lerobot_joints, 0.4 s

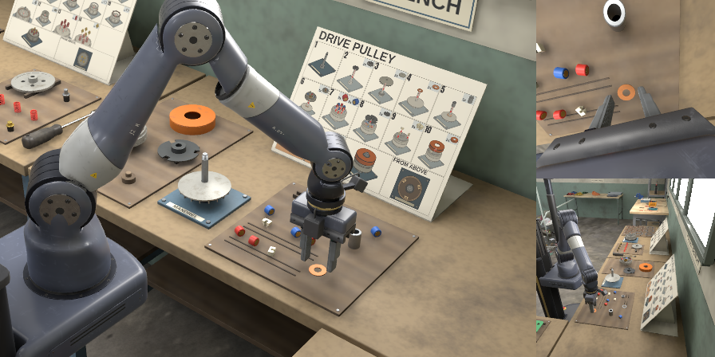R joints 45 41 89 0 50 -50, 380 -324 27, -1 0 -100, 9 -100 0, 45. Torso joints 447. Base. Camera -681 -969 1000, 68 49 -54, 61 -79 5
{"j1.pos": 45.0, "j2.pos": 41.0, "j3.pos": 89.2, "j4.pos": -0.3, "j5.pos": 50.1, "j6.pos": -49.8, "grip.pos": 41, "t1.pos": 446.8, "forward.pos": 0.0, "left.pos": 0.0, "turn_left.pos": 0.0}

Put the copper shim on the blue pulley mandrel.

{"j1.pos": 45.0, "j2.pos": 41.3, "j3.pos": 89.3, "j4.pos": -0.3, "j5.pos": 49.5, "j6.pos": -49.8, "grip.pos": 41, "t1.pos": 446.8, "forward.pos": 0.0, "left.pos": -0.1, "turn_left.pos": 0.0}
